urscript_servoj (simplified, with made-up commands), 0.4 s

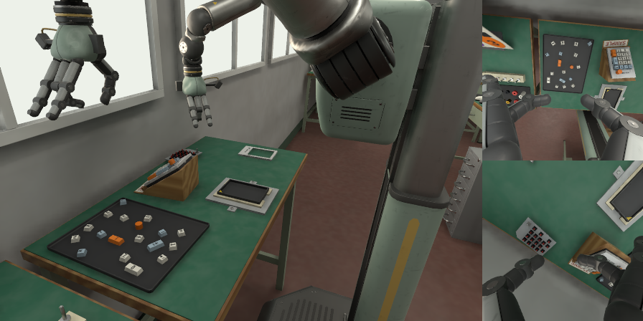R joints 121 14 -127 93 -60 29 33, 557 -85 189, -2 0 -100, -69 72 2, 47, tips 0 -37 135, 23 102 129, 0 28 131, -23 102 129. L joints -38 141 42 93 -79 37 -139, 542 338 331, 0 0 -100, 0 -100 0, 43, tips 0 36 134, 23 -99 132, 0 -24 130, -23 -99 132. Torso joints 708. Base. Camera 51 759 479, 33 -85 -41, -93 -38 3
right: servoj([2.1046, 0.2433, -2.2088, 1.6248, -1.0467, 0.5050, 0.5792])
right: rq_move(159)
right: set_thumb([0.000, -0.037, 0.135])
right: set_index([0.023, 0.102, 0.129])
right: set_middle([0.000, 0.028, 0.131])
right: set_ring([-0.023, 0.102, 0.129])
left: servoj([-0.6549, 2.4586, 0.7322, 1.6309, -1.3723, 0.6505, -2.4233])
left: rq_move(169)
left: set_thumb([0.000, 0.036, 0.134])
left: set_index([0.023, -0.099, 0.132])
left: set_middle([0.000, -0.024, 0.130])
left: set_ring([-0.023, -0.099, 0.132])
set_torso([0.708])
set_base([0.000, 0.000, 0.0000])

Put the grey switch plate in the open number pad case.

right: servoj([2.0618, 0.1679, -2.2452, 1.5368, -1.0167, 0.5330, -0.1833])
right: rq_move(206)
right: set_thumb([0.000, -0.030, 0.131])
right: set_index([0.023, 0.100, 0.131])
right: set_middle([0.000, 0.018, 0.127])
right: set_ring([-0.023, 0.100, 0.131])
left: servoj([-0.6546, 2.4587, 0.7322, 1.6304, -1.3730, 0.6514, -2.4241])
left: rq_move(199)
left: set_thumb([0.000, 0.024, 0.128])
left: set_index([0.023, -0.103, 0.129])
left: set_middle([0.000, -0.021, 0.131])
left: set_ring([-0.023, -0.103, 0.129])
set_base([0.000, 0.000, -0.0002])
